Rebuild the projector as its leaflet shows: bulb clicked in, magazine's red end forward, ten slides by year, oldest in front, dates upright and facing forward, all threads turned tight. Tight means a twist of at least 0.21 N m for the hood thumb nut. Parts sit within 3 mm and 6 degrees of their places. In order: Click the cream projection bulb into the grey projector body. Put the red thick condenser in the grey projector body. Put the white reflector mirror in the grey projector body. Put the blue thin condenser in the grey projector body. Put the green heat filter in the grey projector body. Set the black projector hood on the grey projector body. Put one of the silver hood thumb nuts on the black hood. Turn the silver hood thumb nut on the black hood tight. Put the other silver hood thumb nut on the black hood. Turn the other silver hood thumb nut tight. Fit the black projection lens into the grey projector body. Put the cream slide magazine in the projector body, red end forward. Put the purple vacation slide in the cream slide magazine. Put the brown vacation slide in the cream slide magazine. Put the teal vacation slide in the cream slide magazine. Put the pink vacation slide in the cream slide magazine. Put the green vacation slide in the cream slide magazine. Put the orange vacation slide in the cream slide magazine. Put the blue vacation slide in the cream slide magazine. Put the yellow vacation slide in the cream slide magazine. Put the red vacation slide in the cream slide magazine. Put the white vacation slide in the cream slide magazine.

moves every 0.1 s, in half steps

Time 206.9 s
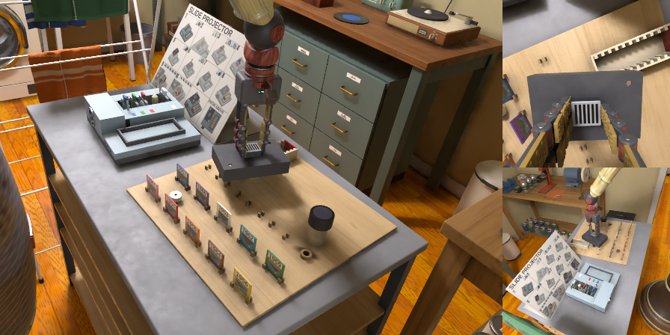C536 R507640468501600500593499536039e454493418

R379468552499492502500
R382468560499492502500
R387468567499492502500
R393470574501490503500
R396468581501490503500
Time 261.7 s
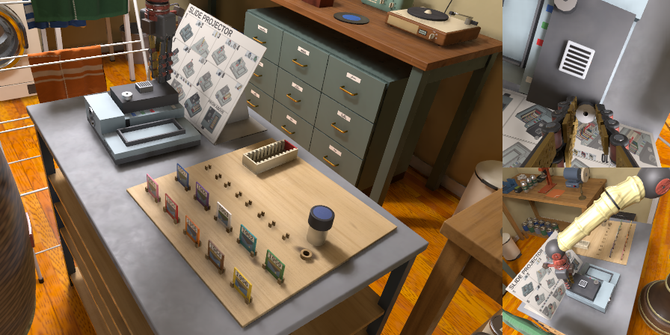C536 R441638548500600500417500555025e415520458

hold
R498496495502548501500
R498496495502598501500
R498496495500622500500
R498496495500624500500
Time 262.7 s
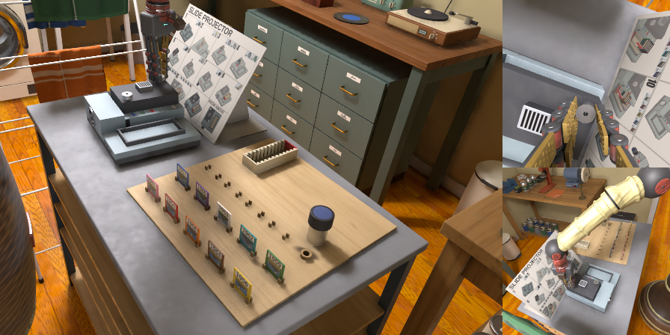C536 R441638549500600500564500577025e415519457

R496496494502624501500
R495496496500626500500
R495496496500626500500
R495496496502624501500
R495496496502624501500
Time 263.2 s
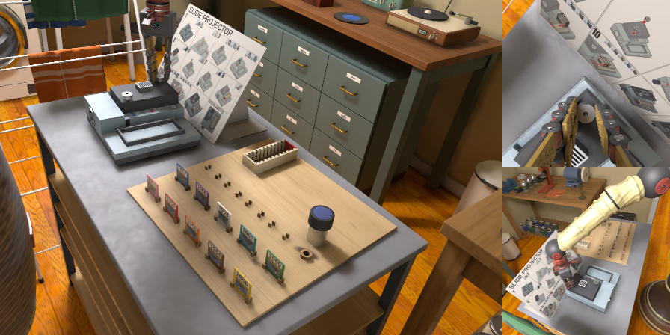C536 R441638548500600500597500477025e415519457

R495496496502626501500
R495496496502626501500
R495496496502624501500
R495496497502624501500
R496496498502626501500
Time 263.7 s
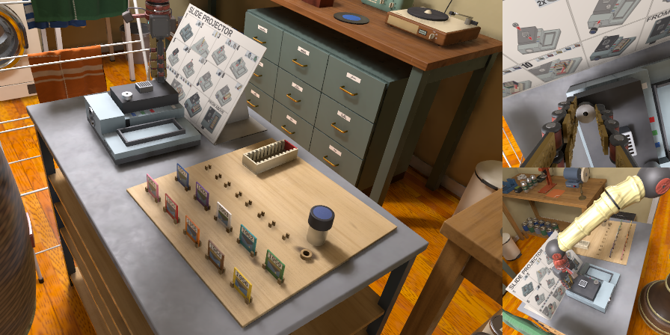C536 R441638548501600500522499402025e414519458

R496496498502626501500
R496496498502626501500
R496496498502616501511
R497496496503574499500
R497496496503530499500
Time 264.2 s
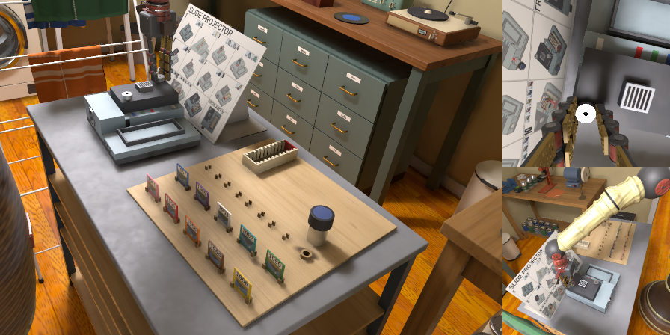C536 R441638548500600499433499426025e414520458

hold
R499494497
hold
R500494496500492500500
R500496496500450500500
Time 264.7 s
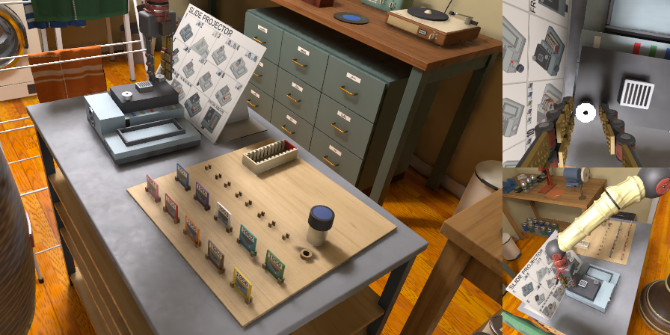C536 R441638548501600500430500428036e414519458

R500496496500404500500
R497496496500380500500
R498494495500376500500
R498494495500376500500
R500494496500374500500
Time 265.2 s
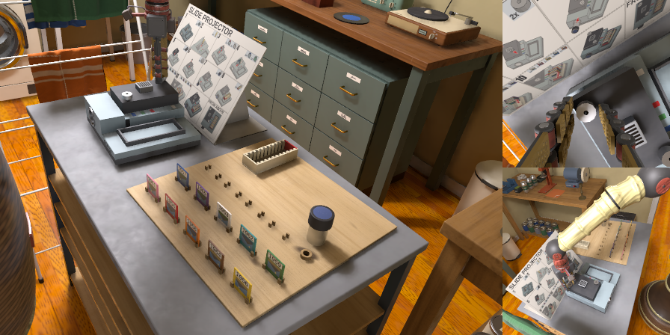C536 R441638548500600500521500402036e415519457

R499496497500374500500
R499496497500376500500
R499496497500376500500
R500494496501374498500
R498494495501374498500
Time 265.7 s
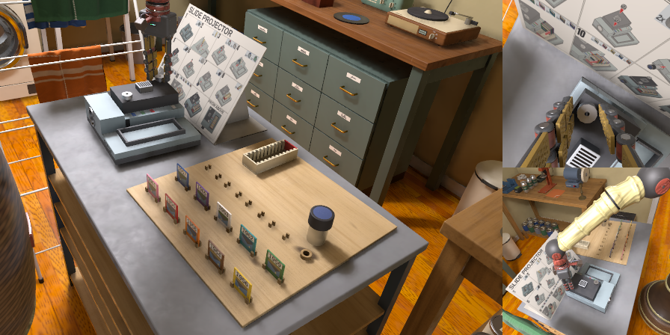C536 R441638549500600500594500466036e415519457

R498496495501376498500
R497496496498376499500
R499496497498376499500
R499494497500374500500
R500496496500374500500
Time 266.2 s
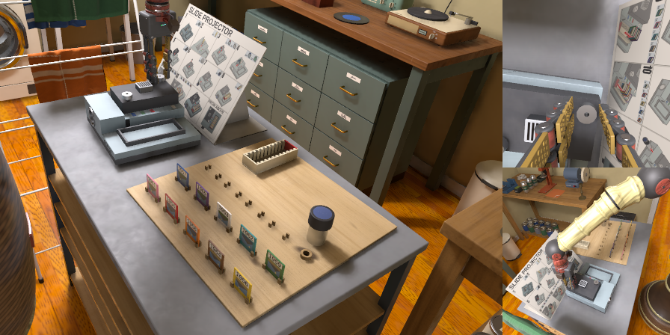C536 R441638548500600500563500577036e415519458

R500496496500376500500
R498496495501376498500
R497494496501374498500
R497494496500374500500
R499494497500376500500
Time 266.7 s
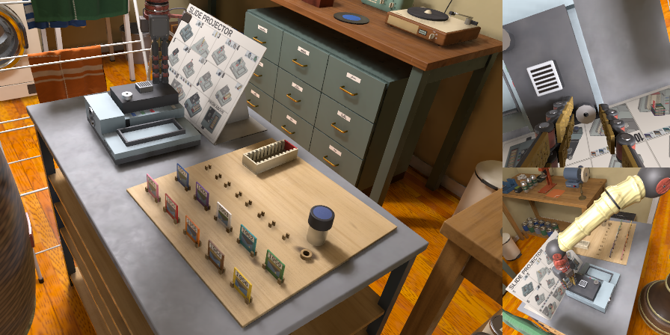C536 R441638548500600500458500591036e414519458

R500496496500384500478
R500496496500424500500
R498496495500470500500
hold
hold
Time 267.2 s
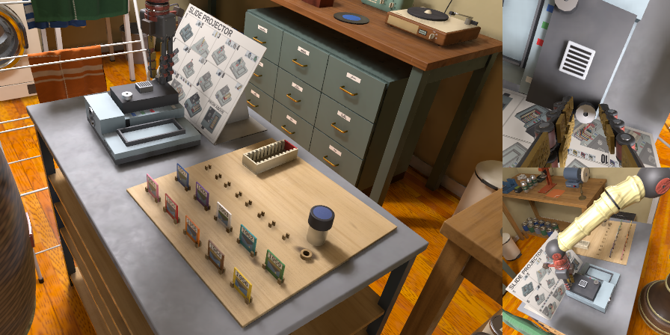C536 R441638548500600500416500555034e415519458

hold
hold
hold
hold
hold
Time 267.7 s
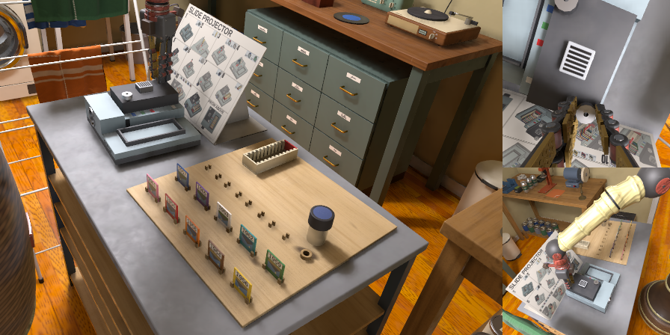C536 R441638548500600500416500555025e415519458

hold
hold
R499494497500550500500
R499494497502600501500
R499494497502622501500
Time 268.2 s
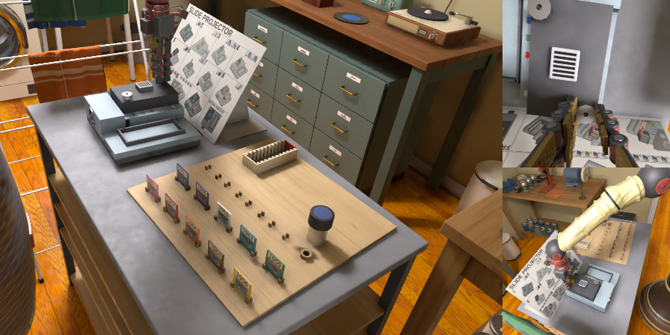C536 R441638548500600500439500580025e415519458

R499494497502624501500
R499494497502626501500
R500494496502626501500
R498494495502624501500
R498494495503624499500
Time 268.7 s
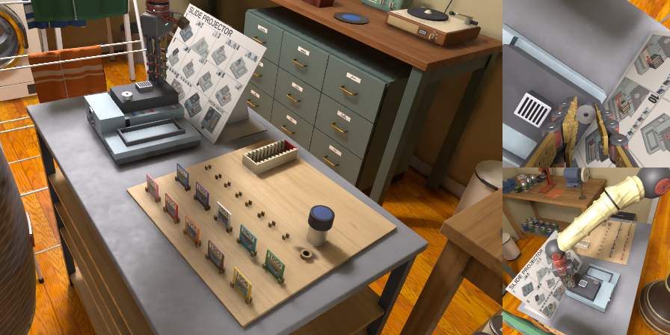C536 R441638549500600500544500590025e415519458

R498494495501626498500
R498494495500626500500
R498494495502624501500
R496494494502624501500
R496494494502626501500
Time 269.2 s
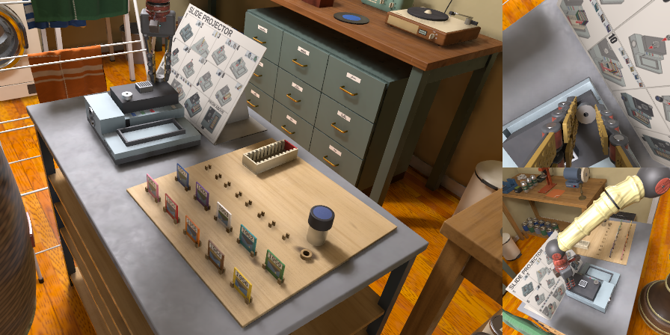C536 R441638549500600500600500499025e415519457

R496494494500626500500
R496494494500626500500
R496494494502624501500
R495494496502624501500
R495494496502624501500
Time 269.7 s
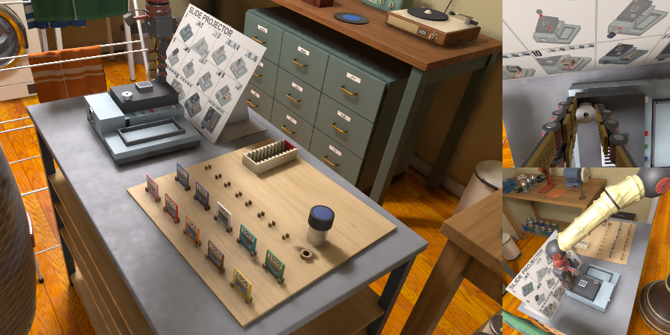C536 R441638548501600500543499410025e414519457

R495494496501626503500
R495494496502626501500
R495494497502626501500
R495494497502616501511
R495494497502574501500
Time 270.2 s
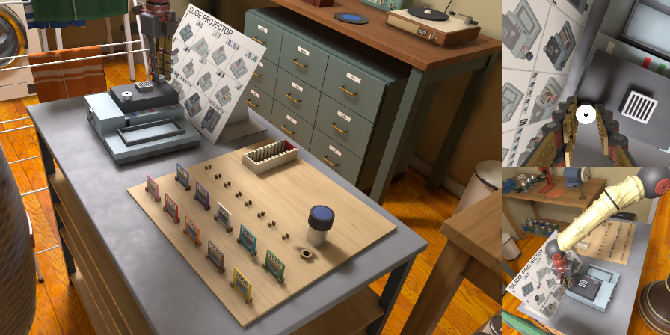C536 R441638548501600499439500421025e415520458

R496494498502530501500
hold
hold
hold
R498498495
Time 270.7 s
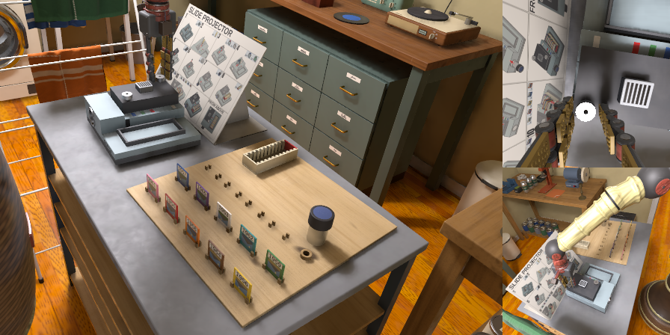C536 R441638549500600500429500430036e414520458

hold
R500496496500492500500
R500494496501452498500
R498496495501408498500
R498496495500384500500
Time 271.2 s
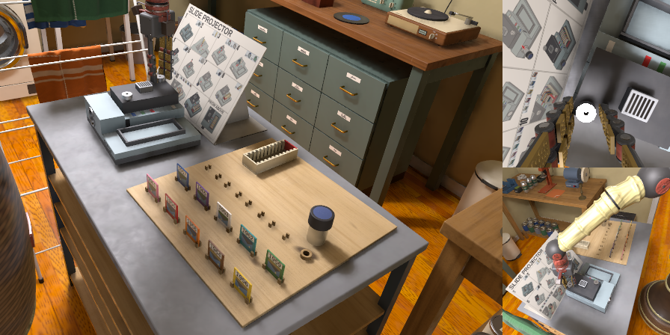C536 R441638548501600500455500411036e414519458

R499496497500380500500
R499494497500380500500
R498494495500380500500
R498494495500380500500
R500494496500380500500
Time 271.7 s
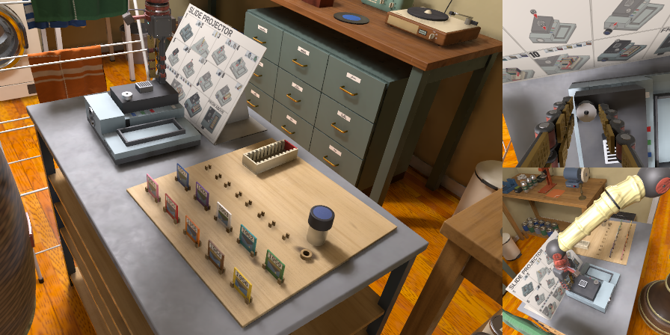C536 R441638548500600500548500412036e415519457

R499496497498378499500
R499496497498378499500
R499496497500380500500
R500496496500380500500
R498496495501380498500
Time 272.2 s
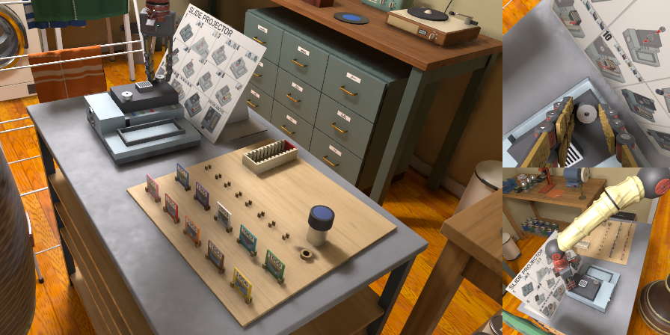C536 R441638548500600500599500512036e415520458

R498496495501380498500
R497494496500380500500
R499494497500380500500
R499496497500380500500
R500496496500378500500
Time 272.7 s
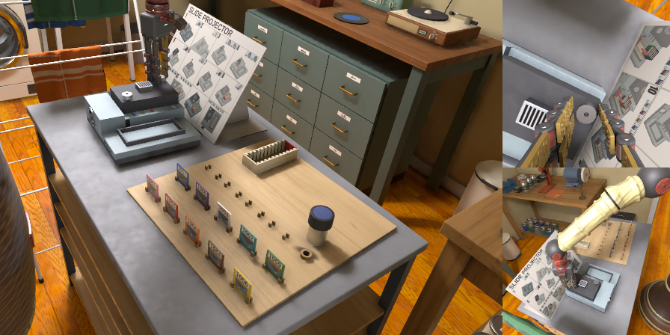C536 R441638548500600500536500593036e415519458

R498496495500378500500
R498494495501380498500
R498496495501380498500
R499494497500388500478
R499494497500428500500
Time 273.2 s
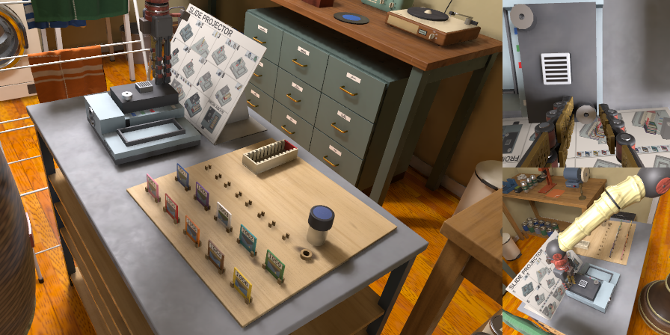C536 R441638548500600500436500577036e415519458

R499496497500472500500
R498496495
hold
hold
hold
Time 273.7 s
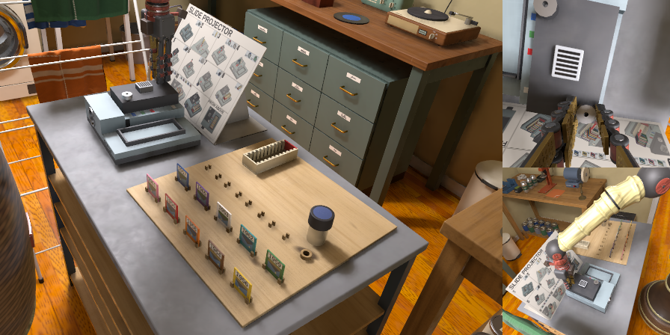C536 R441638548500600500427500569026e415519458

hold
hold
hold
hold
hold
